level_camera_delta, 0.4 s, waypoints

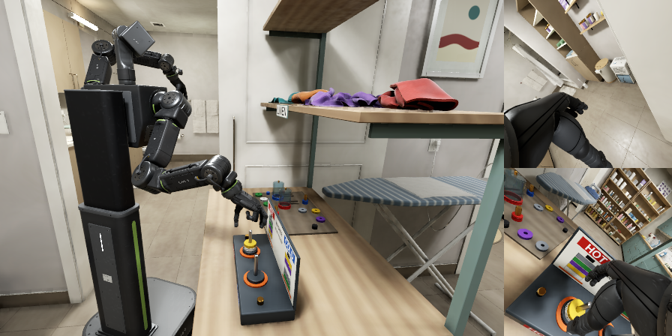R 0 370 679, 0 100 0, 100 0 4, 65, tips 13 -1 105, 20 77 106, 6 77 106, -9 34 52, -18 33 47. L -406 0 1449, 0 100 0, -31 0 -95, 81, tips 13 10 103, 18 -89 104, 3 -90 105, -11 -90 102, -24 -88 86. Base. Camera 493, 1 27 96, 100 -2 0

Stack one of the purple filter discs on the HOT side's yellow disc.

R498470602500482500502t500500500i500502500m499502500r500500503l500500501 L500500501500500500500 B500500500
